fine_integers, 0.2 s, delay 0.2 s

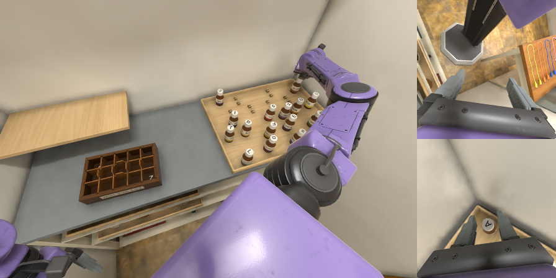R 317 -942 120, 20 -68 -71, -96 -28 0, 46. L 239 200 165, -50 1 -86, -54 77 32, 94. Base. Head -44 55. Camera 102 -50 640, 41 -40 -82, -69 -72 0
31721,-94235,12005,20386,-15199,8432,4621,23904,19980,16540,8831,-24842,-2457,9400,0,0,0,-7677,9633

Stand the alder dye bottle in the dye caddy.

31782,-94157,8758,20329,-15254,8400,4621,23918,19983,16535,8831,-24842,-2456,9400,0,2,1,-7672,9633
